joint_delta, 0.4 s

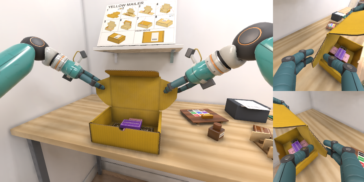R joints 53 13 -7 93 43 -78 72, 614 -14 969, 51 63 -58, 77 -64 -2, 25, tips 0 -21 145, 12 21 146, -12 21 147. L joints 46 33 15 84 66 -88 46, 613 271 970, 50 -64 -59, -79 -61 -1, 25, tips 0 21 144, 12 -21 146, -12 -22 146. Torso joints 469. Base. Head 13 15. Camera 199 21 1068, 94 22 -25, 22 -97 0

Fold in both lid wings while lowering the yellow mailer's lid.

R472458467575331489651490t500505500i500493500m500499500 L453470493618394546650490t500495501i500506501m500506501 B500500500 E500500
